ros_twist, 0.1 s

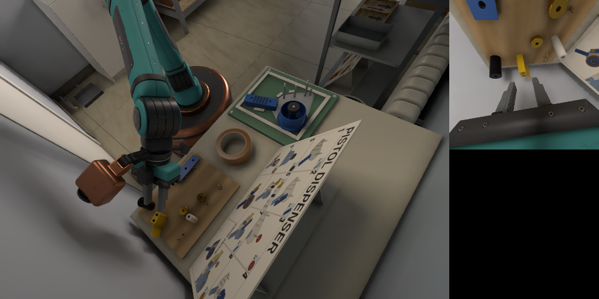R 673 -517 101, 19 -67 -72, 96 27 0, 34. Camera 971 -441 605, -43 25 -87, 75 63 -19

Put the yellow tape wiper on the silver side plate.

twist: {linear: {x: 0.000, y: 0.000, z: 0.000}, angular: {x: 0.00, y: 0.00, z: 0.00}}
gripper: {position: 0.034}
